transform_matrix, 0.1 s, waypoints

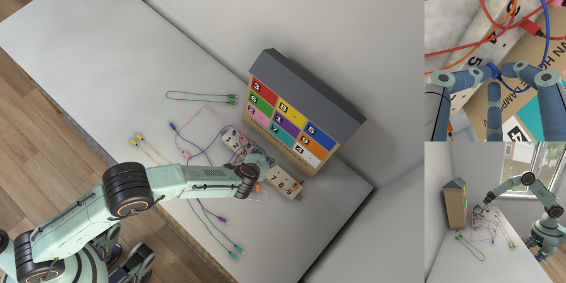R 610 -329 56, 66 2 -75, 75 3 66, 17, tips 0 -14 144, 16 7 146, -16 7 146. Base. Camera 143 -432 1284, 31 21 -92, 58 -81 1
matrix: -0.034 0.753 0.657 0.610 0.999 0.029 0.018 -0.329 -0.006 0.657 -0.754 0.056; gripper: 0.017; thumb: 0.000 -0.014 0.144; index: 0.016 0.007 0.146; middle: -0.016 0.007 0.146
base: 0.000 0.000 0.000

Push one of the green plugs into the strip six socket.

matrix: -0.035 0.753 0.657 0.610 0.999 0.031 0.017 -0.329 -0.007 0.657 -0.754 0.058; gripper: 0.022; thumb: 0.000 -0.019 0.146; index: 0.017 0.008 0.146; middle: -0.017 0.009 0.146
